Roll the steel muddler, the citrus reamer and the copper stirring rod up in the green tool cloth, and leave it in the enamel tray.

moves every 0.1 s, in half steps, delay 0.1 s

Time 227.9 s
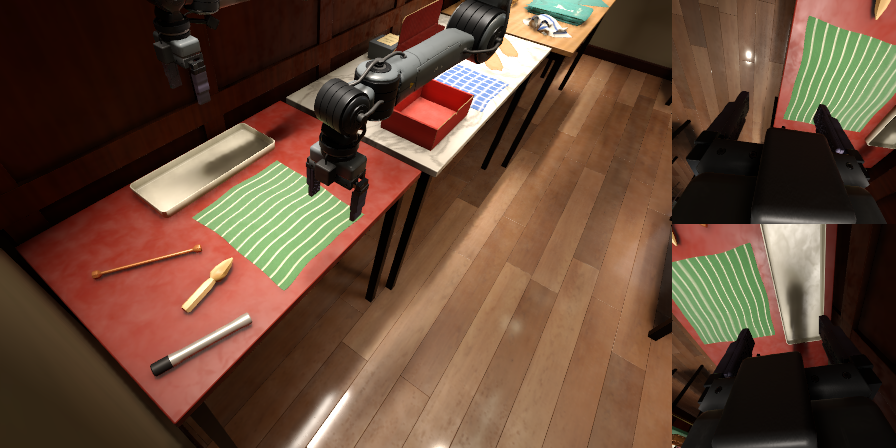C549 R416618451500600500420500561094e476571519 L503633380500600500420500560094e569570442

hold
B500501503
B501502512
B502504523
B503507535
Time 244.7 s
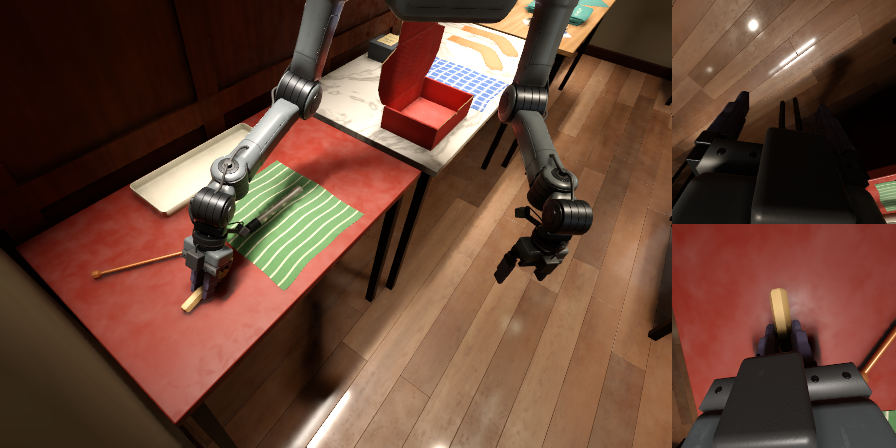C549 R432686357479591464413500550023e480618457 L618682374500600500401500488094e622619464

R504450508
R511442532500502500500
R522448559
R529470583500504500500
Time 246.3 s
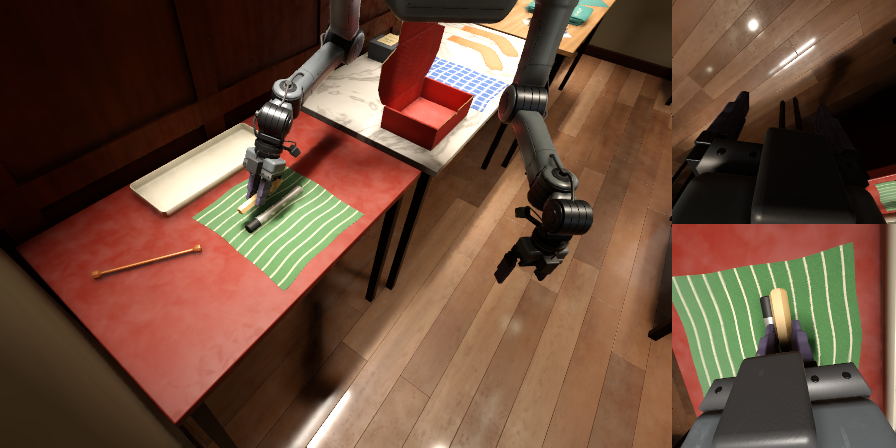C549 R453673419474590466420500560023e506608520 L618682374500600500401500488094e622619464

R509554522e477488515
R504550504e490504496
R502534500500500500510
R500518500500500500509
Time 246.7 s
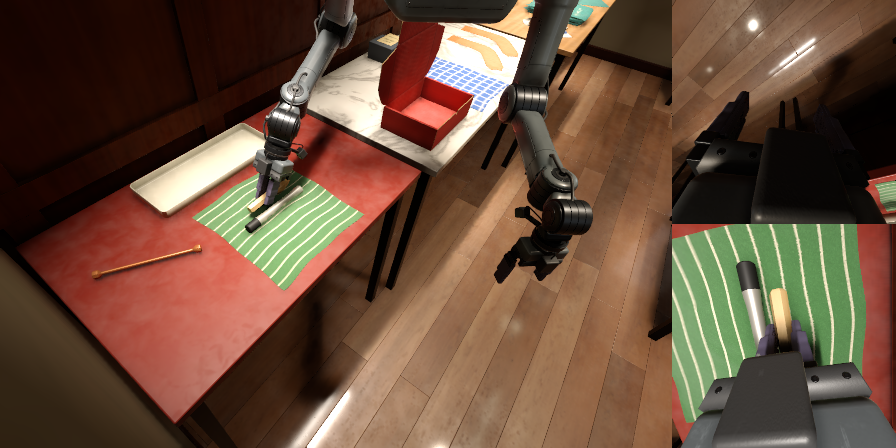C549 R457683429474590466421500561023e502603527 L618682374500600500401500488094e622619464

hold
hold
hold
hold
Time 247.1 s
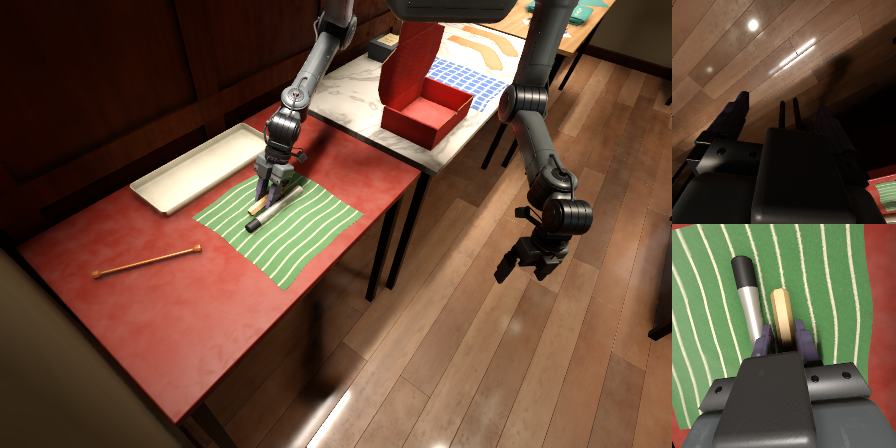C549 R457686429474590466421500561032e502603526 L618682374500600500401500488094e622619464

hold
hold
R500474500
R498448498500502500509
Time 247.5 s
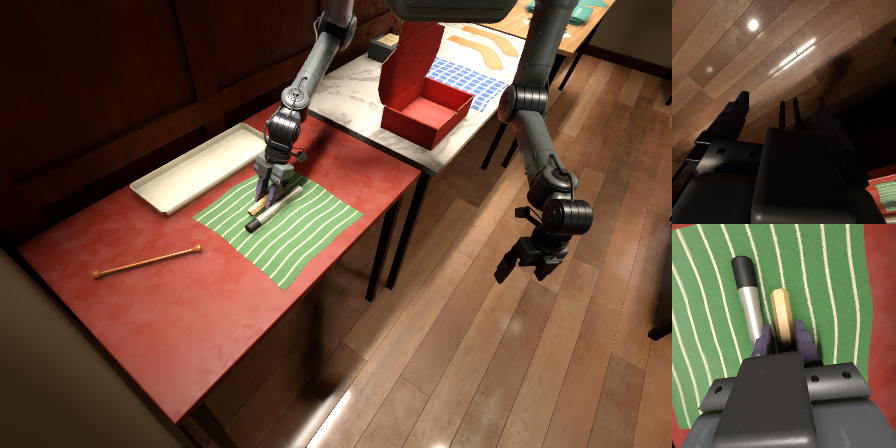C549 R457686429474590466421500561032e502603526 L618682374500600500401500488094e622619464

R481438483500506498500
R459442464502510500500
R440464444500516500500
R429488433500520500500
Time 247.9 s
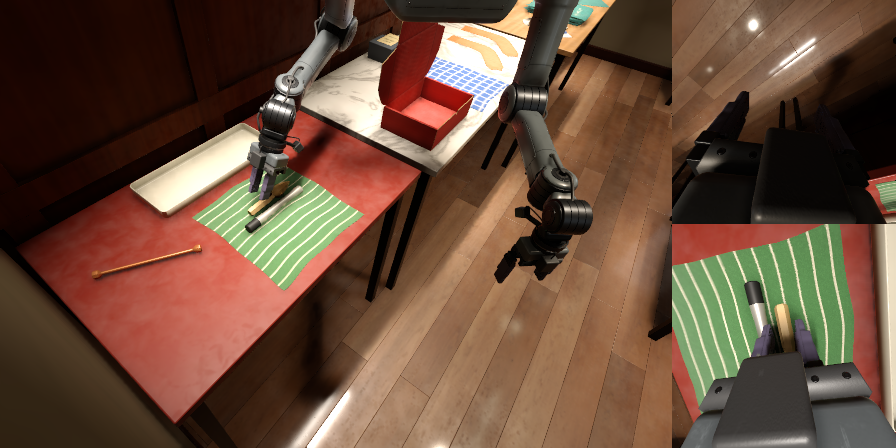C549 R453674425473591468423500564032e501605524 L618682374500600500401500488094e622619464

R427500431500522500500
R425500431500522500500
R425500431500522500500
R425500431500522500500
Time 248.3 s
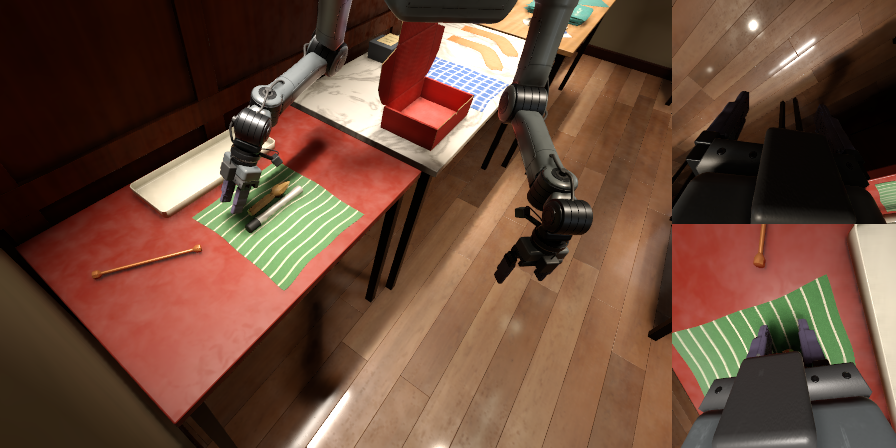C549 R437672410468591472434500575041e495615506 L618682374500600500401500488094e622619464

R425500431500520500500
R425498431500520502500
R425498431500522502500
R427500433500522500500
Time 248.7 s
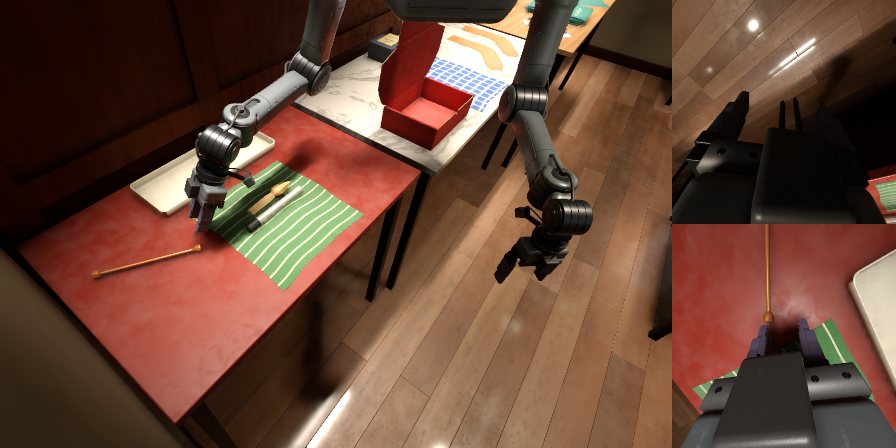C549 R422673397465591477446500584041e483619487 L618682374500600500401500488094e622619464

R430500435500520500500
R440500444500518500500
R463498467
hold
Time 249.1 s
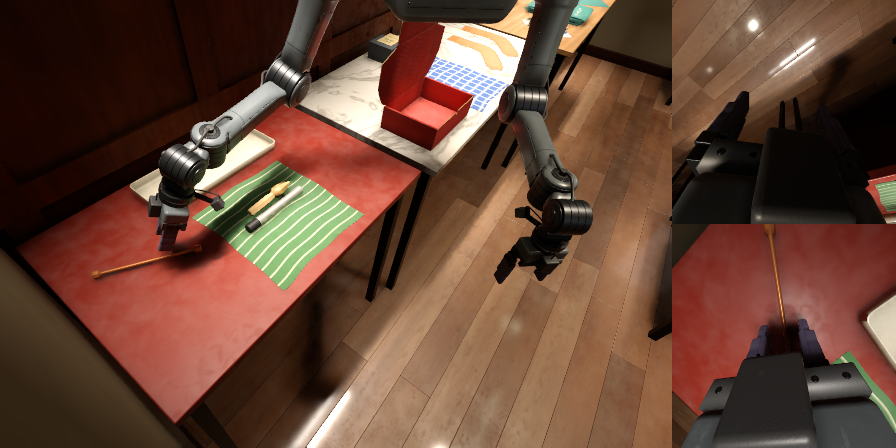C549 R406673382461591483460500592041e471617468 L618682374500600500401500488094e622619464

hold
R502502502
R496502498
R486516495
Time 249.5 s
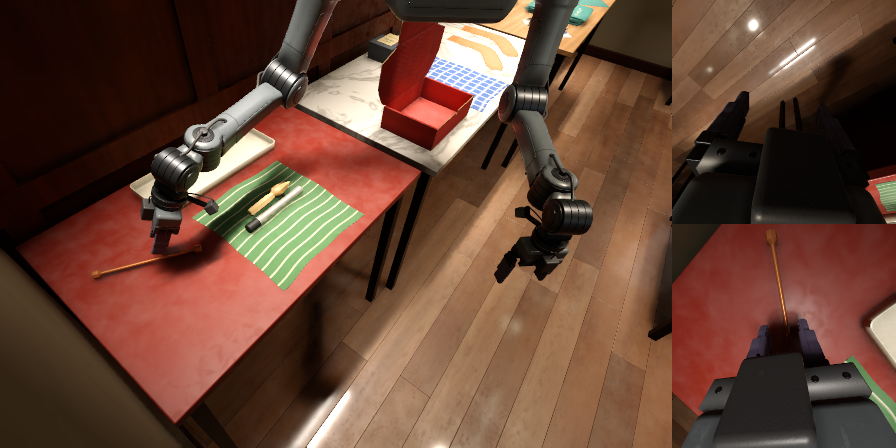C549 R404672380461591484462500593041e470616466 L618682374500600500401500488094e622619464

R476534493
R470542491
R472544491
R478542491
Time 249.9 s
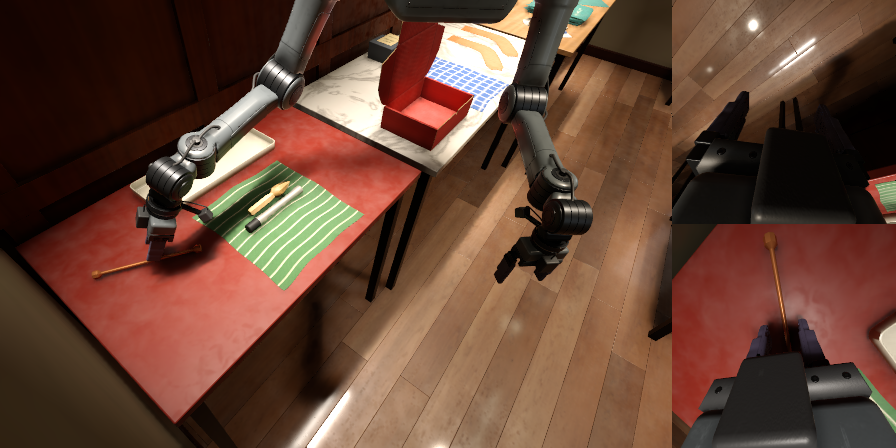C549 R399679378461591484462500593041e468615463 L618682374500600500401500488094e622619464

R484536493
R490520496
R496506500
hold
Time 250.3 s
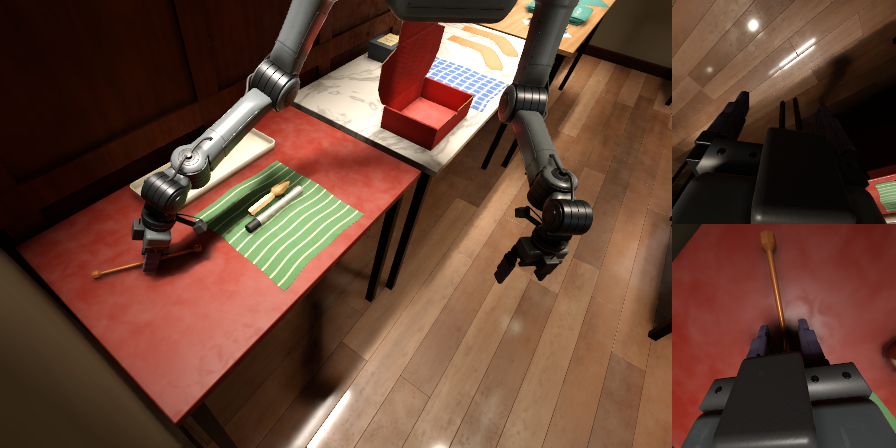C549 R395686377461591484462500593041e466613458 L618682374500600500401500488094e622619464

R502500500500500500460
hold
hold
hold
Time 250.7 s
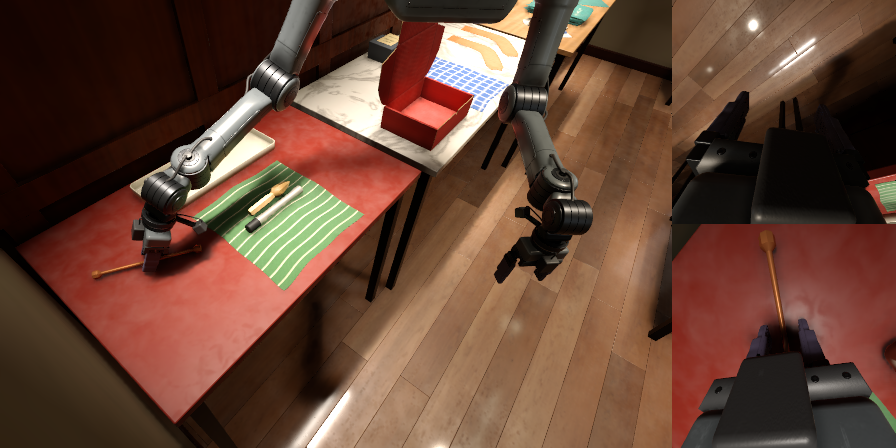C549 R395686377461591484462500593041e466613458 L618682374500600500401500488094e622619464

hold
hold
hold
hold
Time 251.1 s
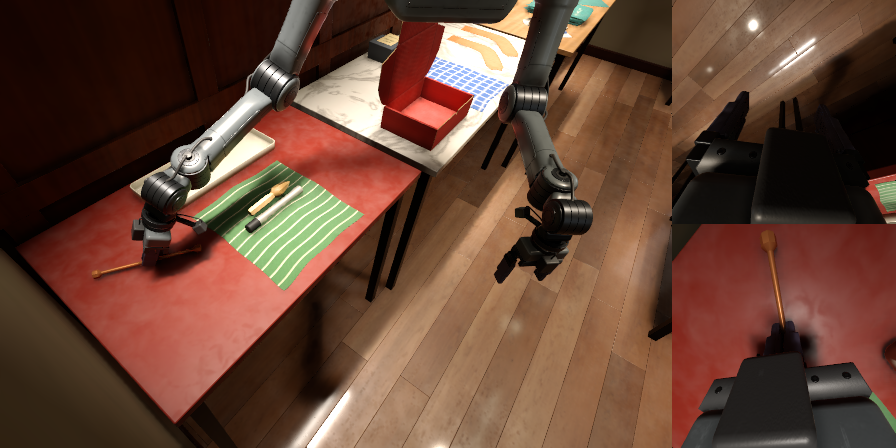C549 R395686377461591484462500593007e466613458 L618682374500600500401500488094e622619464

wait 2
R502474502e495500514 L466496509494506502460
R508448506500498500500 L429494519490512502460
R521442529500492500500 L413494525488516504460
R546450552500486500500 L417494523488516504500
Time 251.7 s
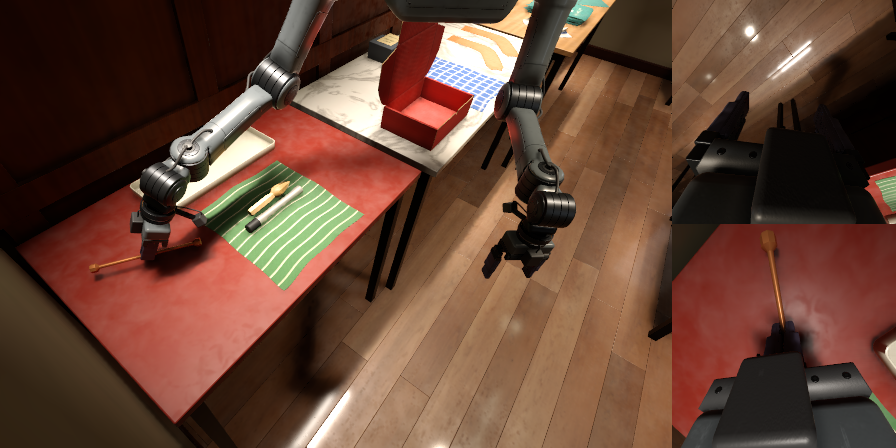C549 R396679378461591483461500592007e466613461 L608681376499600495400499494093e621620468

R565472569500484500500 L421492523488514504460
R571492575500482500500 L419492523488514504461
R571500577500480500500 L415492521488514504500
R571502577502480500500 L415492521488514504500
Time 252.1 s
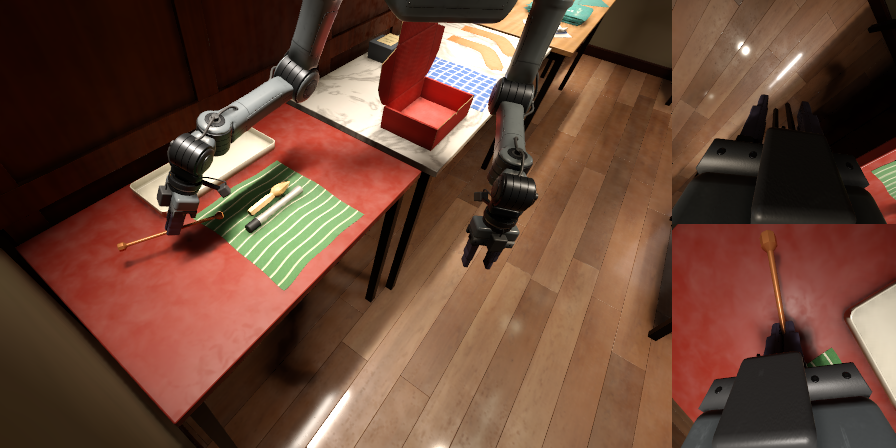C549 R410673393463590478449500586007e477618478 L590680381495599486400496506036e619621475

R571502577502480500500 L417492523488516504500
R571500575500480500500 L417492523488516504500
R571500577500480500500 L419492521488514504500
R571500575500480498500e563476579 L419492521488514502500
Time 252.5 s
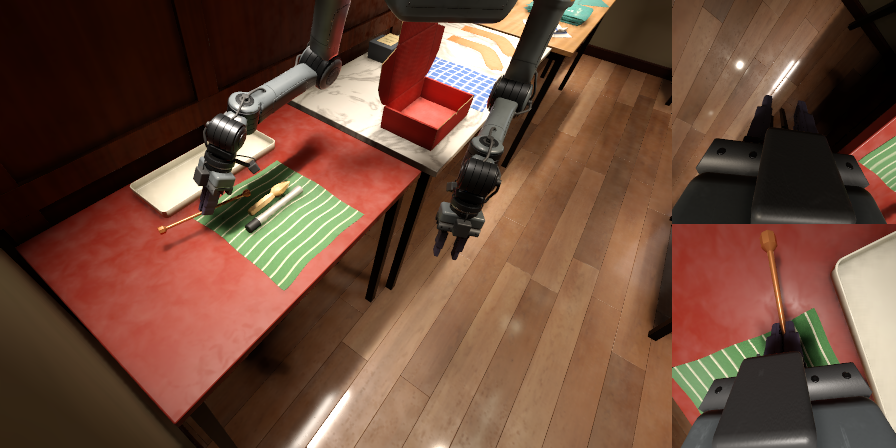C549 R426673410467590473436499577007e491618497 L572678386491597478402495517033e620622478

R573500575500480498500e559468578 L417492521488516504500
R571502575500480500500e553458582 L415492523490516504500
R571508575500480500500e526444593 L415490523490514504500
R563516569500482500500e513438587 L417490521488514504500
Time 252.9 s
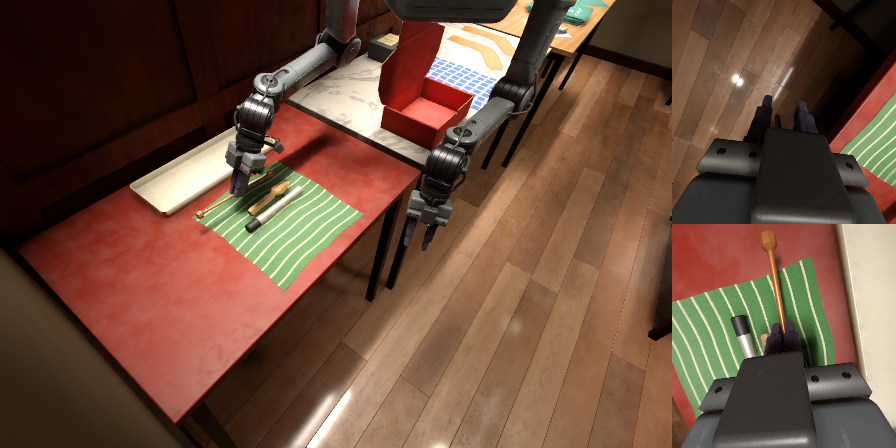C549 R442673426471591469425499567007e504611515 L553676391487595471404495529033e620621476

R542536546500488498500e490454560 L415492523488514504500
R523554521e475480527 L415490521488516504500
R506550504500498500500 L415490519488516504500
R500536502 L423492519488514504500
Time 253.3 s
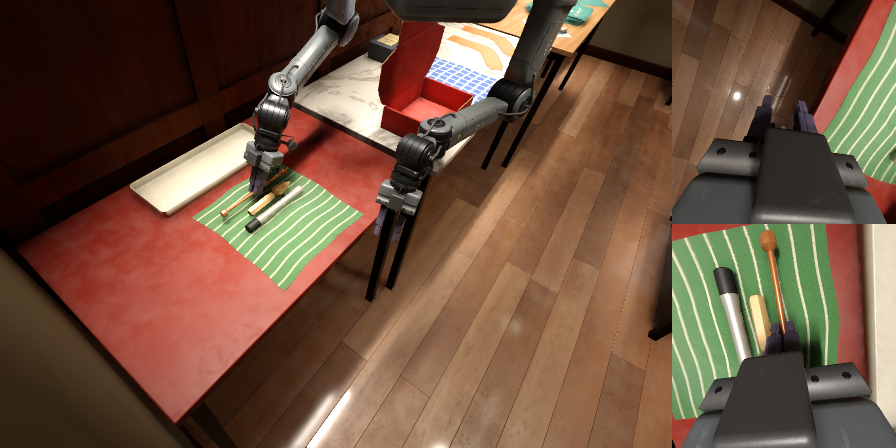C549 R450681435474591467421500561007e503601528 L537674395482592464408496538033e617620472

R500520500 L453494514e493494478
Le509494478
R502500498500500500511 L496500500500502500500e513496480
L470498507496506502500
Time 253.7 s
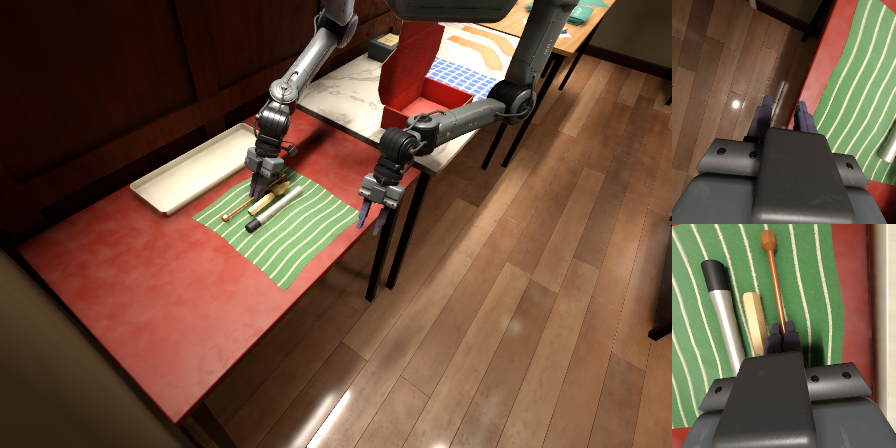C549 R450686435474591467421500561007e502602528 L526673398478589461410497544033e615619466

L433492517490512504500
L415490525488514504500
L419490523488514502500e461484474
L451494514494510502500e475488479
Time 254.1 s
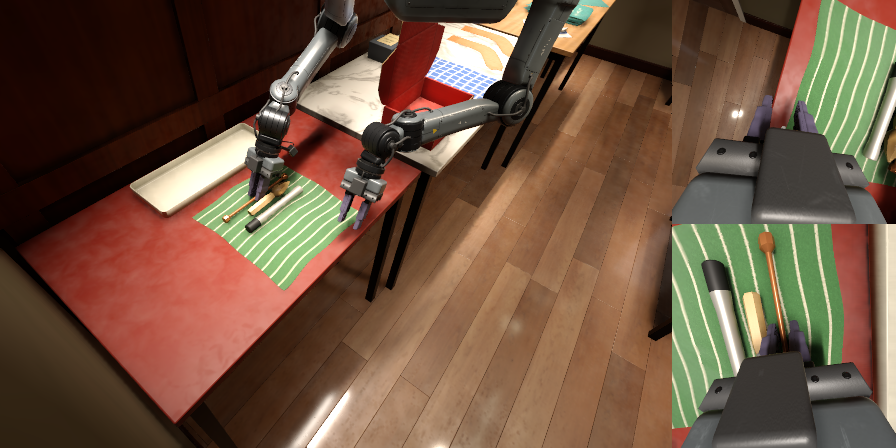C549 R450686435474591467421500561018e502602528 L512672402473586456415499552033e611617462

L484498503e492496492
hold
L500500500500500500500
hold
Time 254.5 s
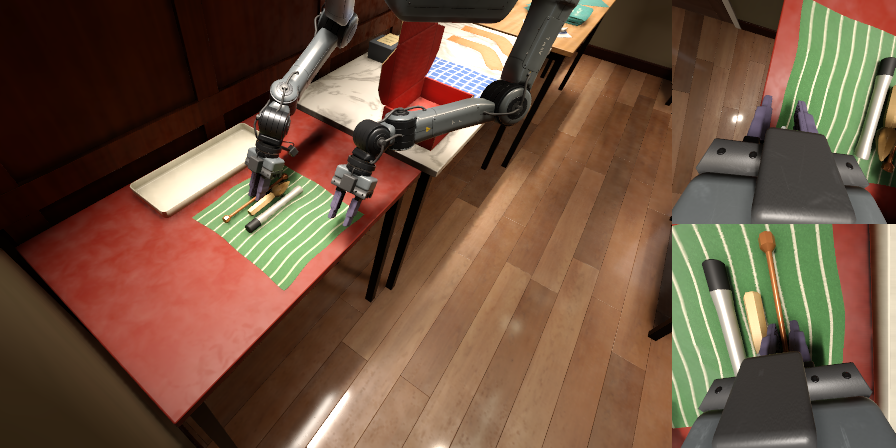C549 R450686435474591467421500561018e502602528 L508671403471585456416500555033e608616459

R500498500
R500480500 L502500500
R498456500500500500516
R482440493500500498500
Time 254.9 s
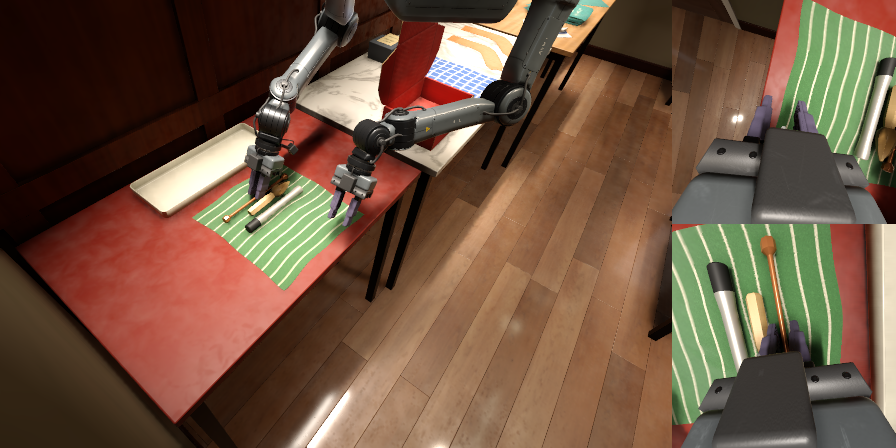C549 R450683435474591467421500561018e502602528 L508671403471585456416500555033e608616459

R462440487502500496500
R437460478506500496500
R419486471508500494500
R411500467508500494500
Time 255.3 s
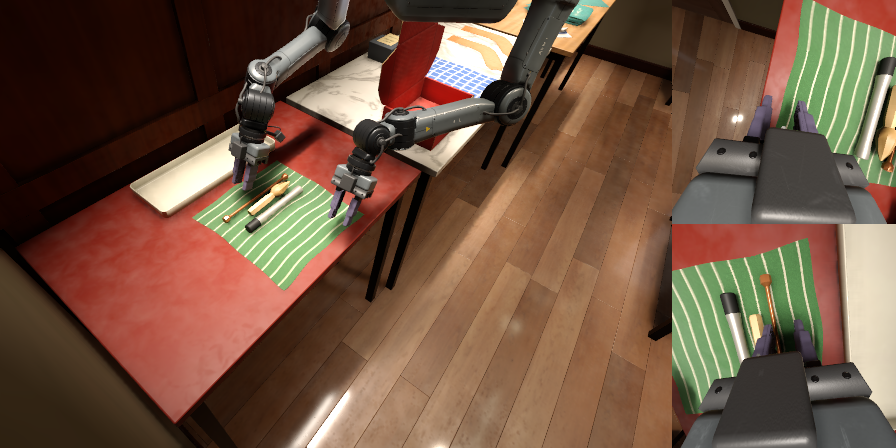C549 R442673432476592469420500561029e496604525 L508671403471585456416500555033e608616459

R413504469508500494500
R425504473508500494500
R437502478506500494500
R462502487
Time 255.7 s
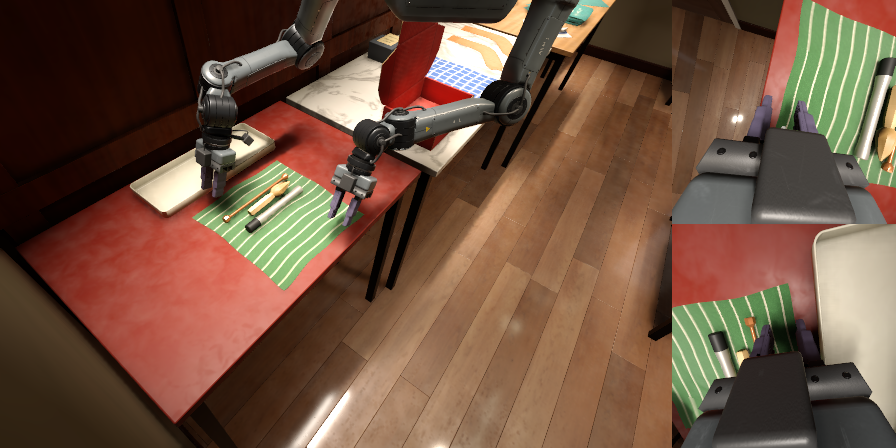C549 R424673426480594474421500561034e479610509 L508671403471585456416500555033e608616459

hold
hold
hold
hold
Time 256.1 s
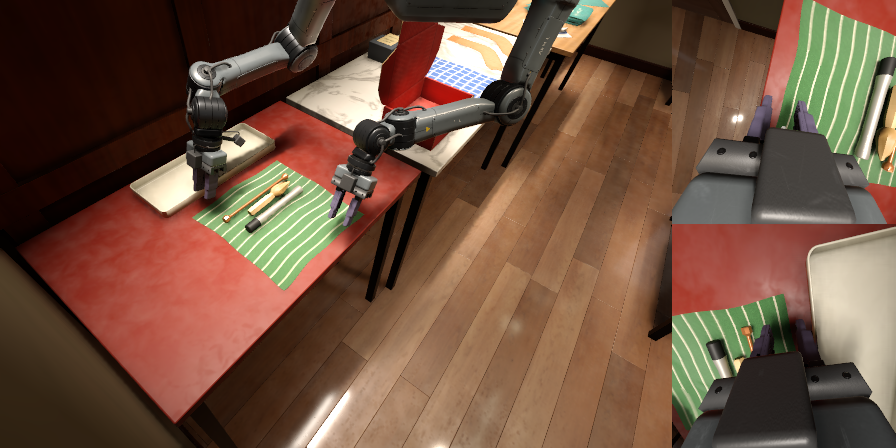C549 R419673424481595475421500561034e474611505 L508671403471585456416500555033e608616459

Le504496488
R500500500 Le511492472
Le513488464
Le511486464
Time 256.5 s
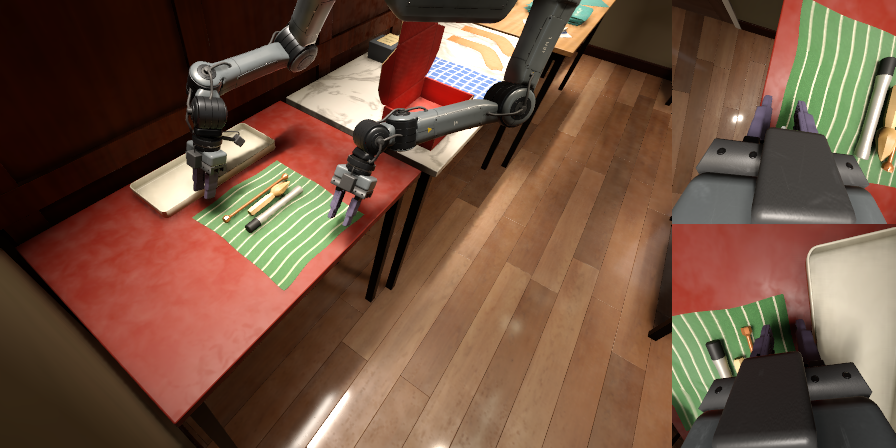C549 R419673424481595475421500561034e474611505 L508671403471585456416500554033e609615456

Le507488470
hold
hold
hold
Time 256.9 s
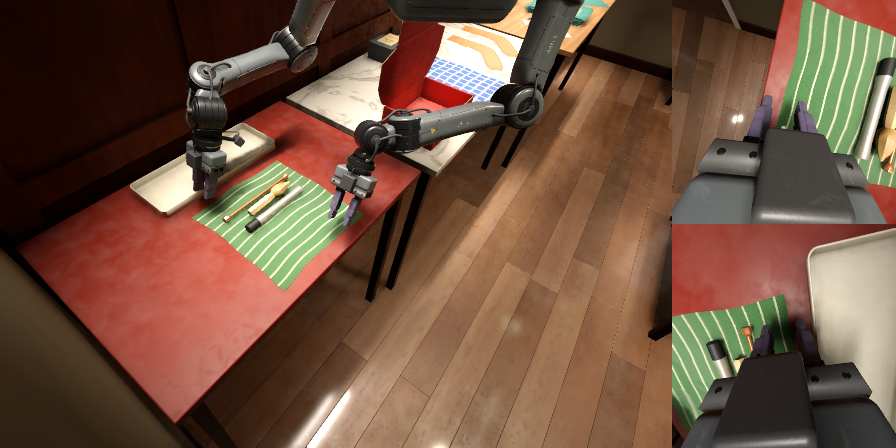C549 R419673424481595475421500561034e474611505 L508671403471585456416500554033e611613450

R500500498
R504500494 B500499498
R508500490500498500500 B499499495
R511500484 B498498493
R515500478500496500500 B498498491
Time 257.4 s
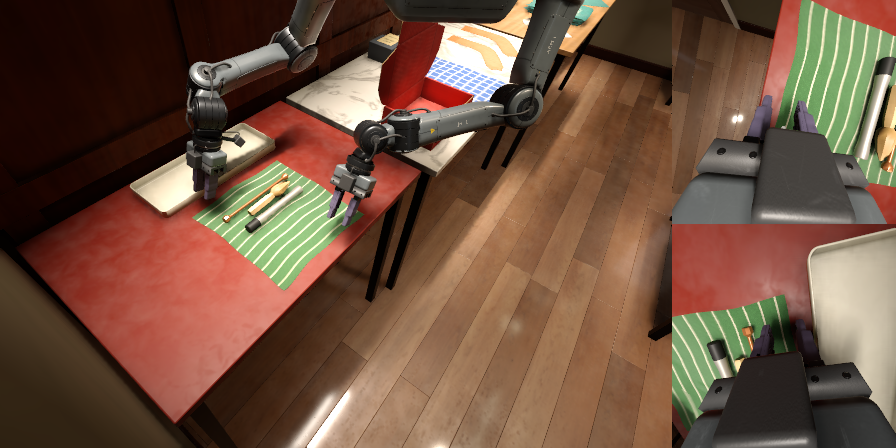C549 R419673424481595475421500561034e474611505 L508671403471585456416500555033e610613450

R517500472500494500500 B498497488
R521500464500494500500 B497496485
R524500462500494500500 B497495484
R526500460500492500500 B496495482
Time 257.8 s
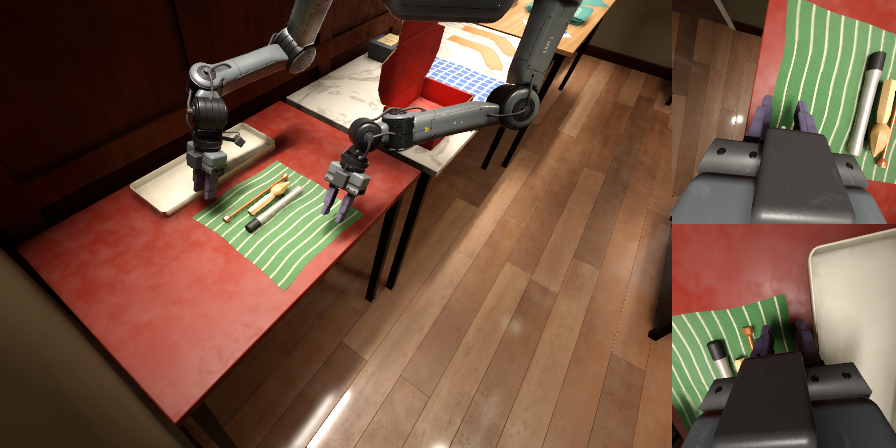C549 R419673423481595475420500561034e473612506 L504671406470585457418500558033e607613449

R529500454500492500500 B496495480
R533500453500492500500 B496495479
R534500450500492500500 B496495479
R535500448500490500500 B495494478
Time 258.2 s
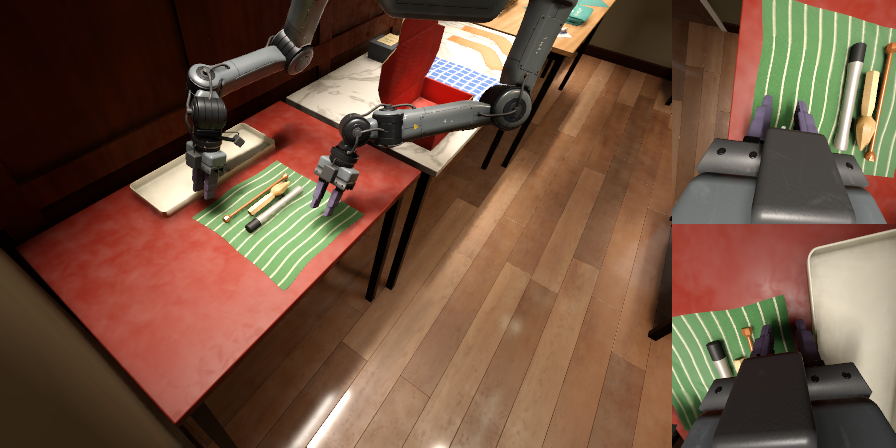C549 R419673423481595475421500561034e471614508 L495671412467585459422500563033e602613448

R534500449500490500500 B495494477
R533500451500492500500 B495494477
R534500448500492500500 B495494477
R536500449500490500500 B496494478
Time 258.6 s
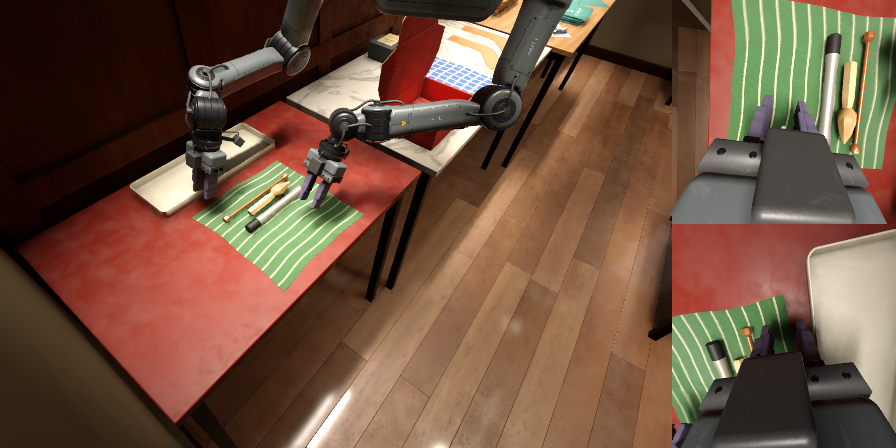C549 R419673424481595476421500561034e469616509 L487671418464585461427500568033e597613447

R531500453500490500500 B496495479
R529500455500492500500 B496495480
R529500458500494500500 B496495482
R525500464500494500500 B497496484
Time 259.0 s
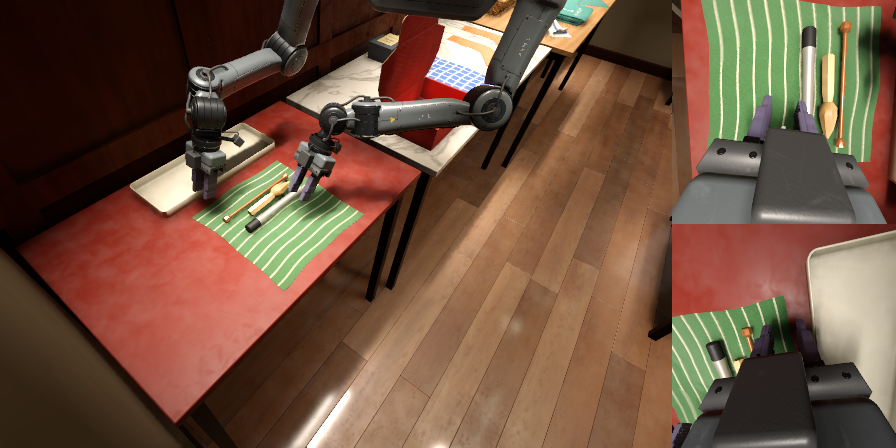C549 R419673423481595476420500560034e467617511 L481671424462585463431500572033e591613447

R522500467500494500500 B497496485
R520500471500494498500 B497497487
R513498478 B498497490
R513500484500498500500 B499498493
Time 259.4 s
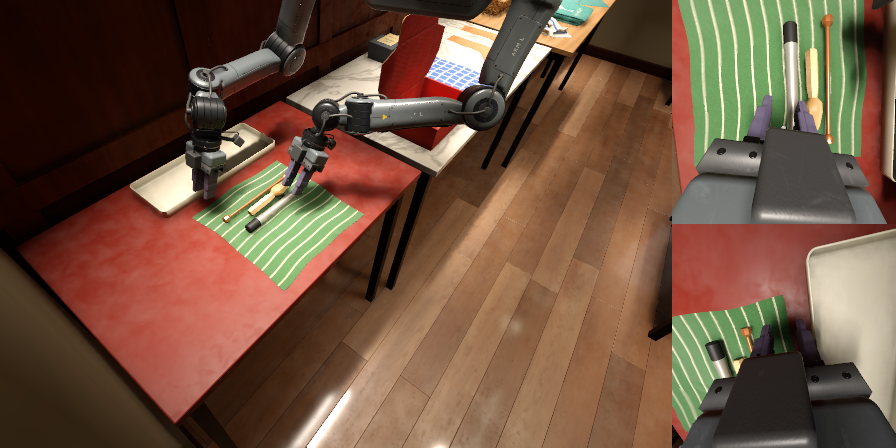C549 R419673424481595476421500561034e466618512 L476671429460585465434500575033e587613446

R507500488 B499499495
R505500495
R507502496500498500500 B500500499
R508500492 B500499497
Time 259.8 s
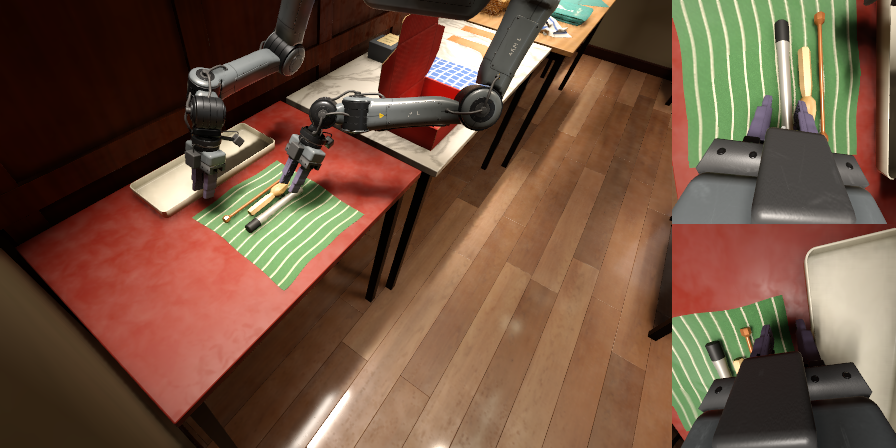C549 R419673424481595476421500561034e465618513 L474671431459585466436500577033e586613446

R509500485500498500500 B499498494
R512500482500496500500 B499497492
R519500478500496500500 B499496489
R523500471500494500500 B498496486
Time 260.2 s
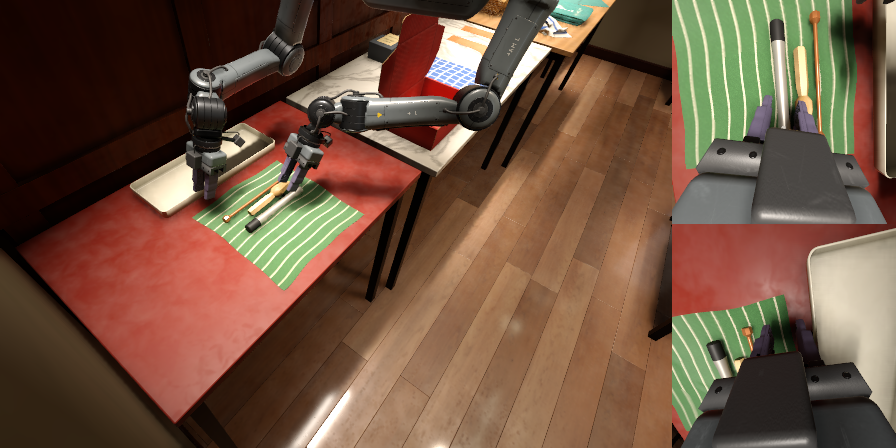C549 R419673423481595476421500561034e464618513 L473671433459585467437500578033e584613446

R523500466500494500500 B498496484
R529500464500492500500 B498495483
R531500459500492500500 B498494481
R532498456500492500500 B498494480
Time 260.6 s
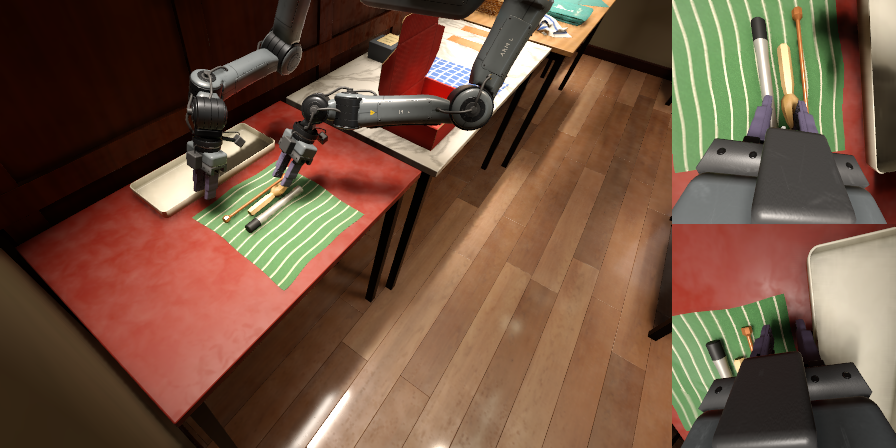C549 R420674424481595476420500560034e463618515 L467671438457585469441500581033e580613446

R535500456500492500500 B497493479
R538500452498492501500 B497493478
R536500454500490500500 B497493477
R538500450500490500500 B497493477
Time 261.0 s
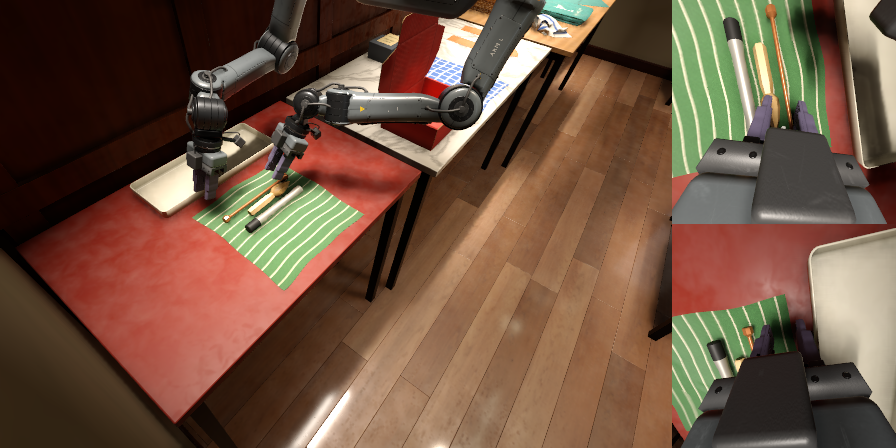C549 R420673423481595476421500561034e460619517 L462671444456585471445500584033e574613446

R540500450499490498500 B497493477
R537498455500492500500 B498494477
R535500457500492500500 B498494478
R532500455500492500500 B498494480
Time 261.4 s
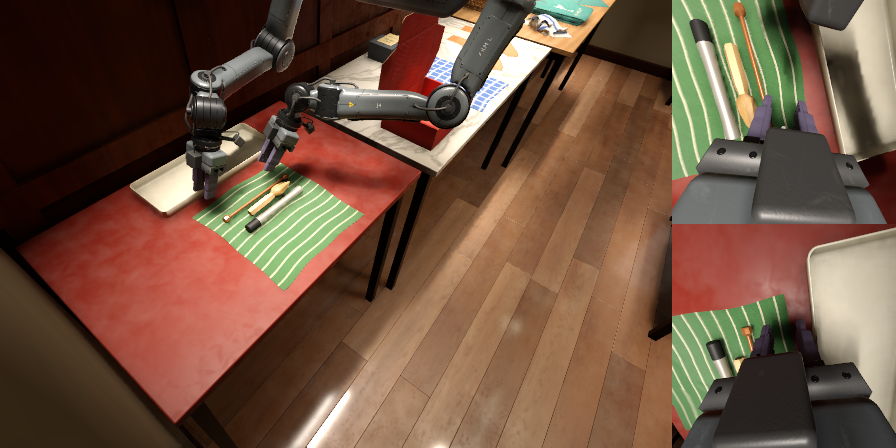C549 R419673424481595476421500561034e457619519 L455671453454585475452500588033e567613446

R531500459500492500500 B497494482
R529500464500492500500 B497495483
R526500468 B498495484
R523500471500496500500 B499496486
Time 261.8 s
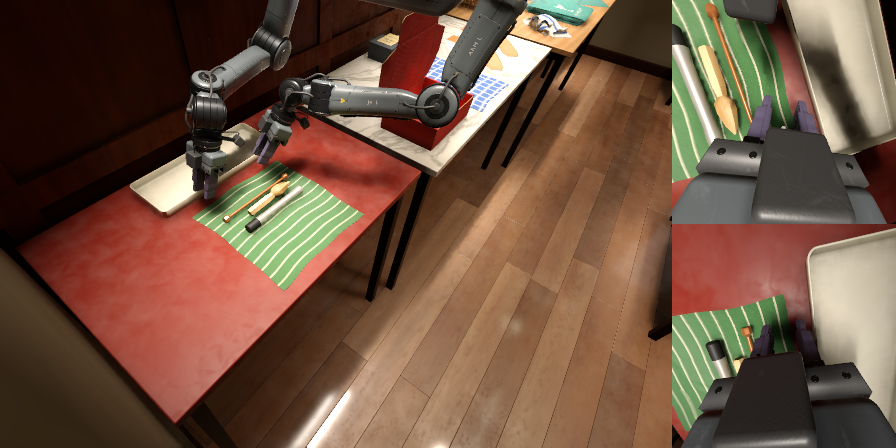C549 R419673424481595476420499561034e455618520 L450671461452585478458500591033e562613447

R516498477500494500500 B499497489
R513500483 B499498492
R512502488499498498500 B499498494
R506500491e492496498
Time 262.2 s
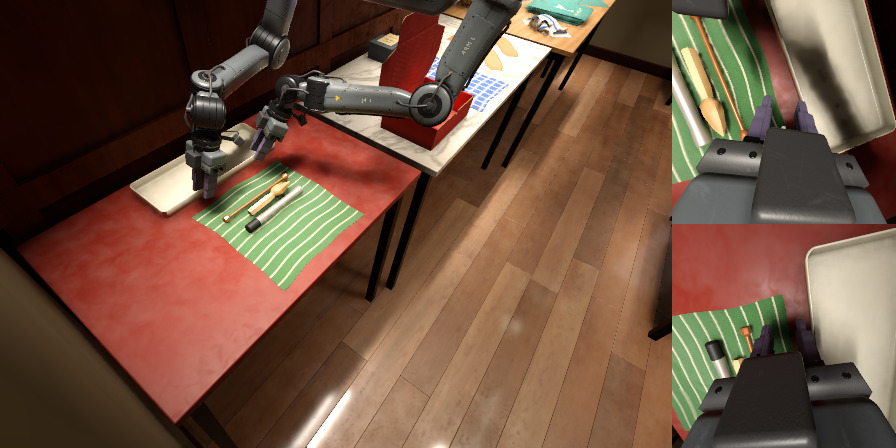C549 R419673424481595476421499561034e454618521 L447671465451585479461500592033e559613447

Re491496501
hold
R501502502500500500500
hold
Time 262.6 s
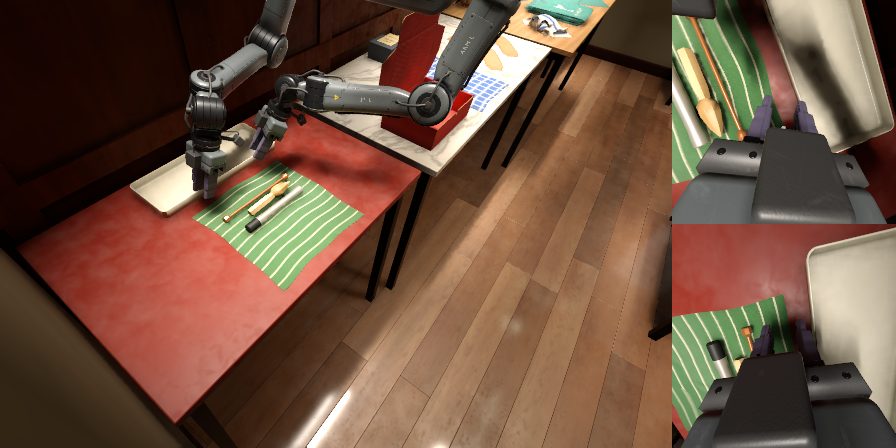C549 R419673424481595476421500561034e453617521 L447671465451585479461500592033e558612447

hold
hold
hold
R502520499 L507522496
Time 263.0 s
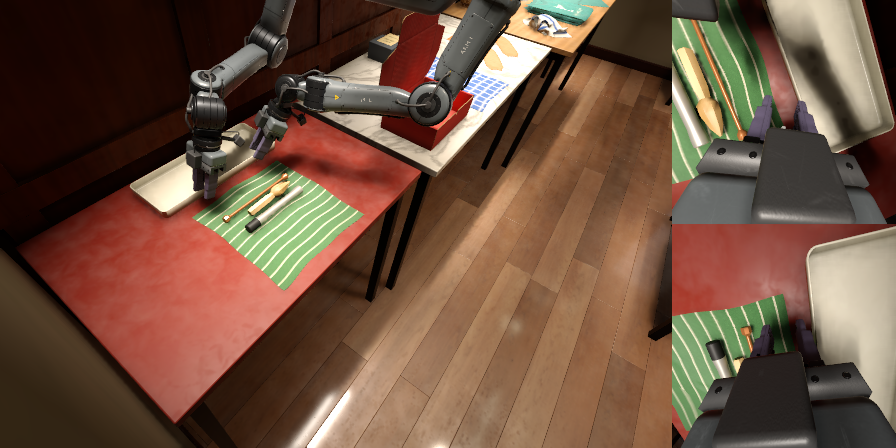C549 R419673424481595476421500561034e453617521 L447671465451585480461500592033e558612447

R502540496 L512544493
R502544496 L512552493
R502538499 L507546496
R500536500 L502542499
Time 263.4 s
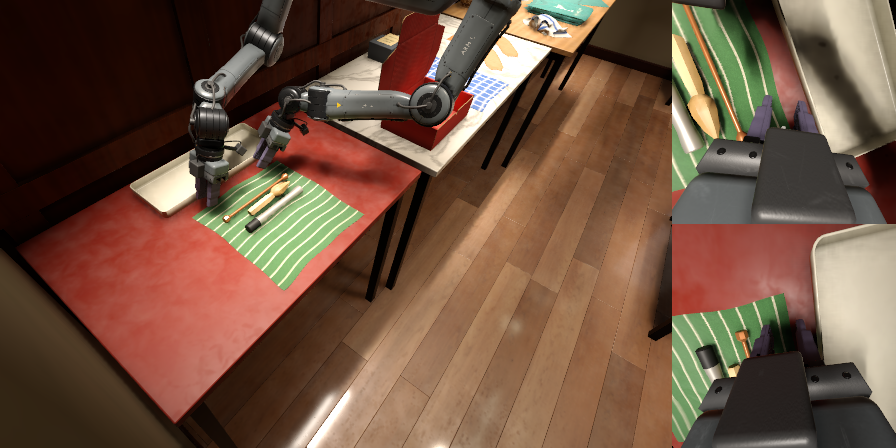C549 R420681423481595476421500561034e450616521 L449680464451585479461500592033e559613447

R500534500 L501538502
R500520500 L503524501
hold
R503504501500498500500
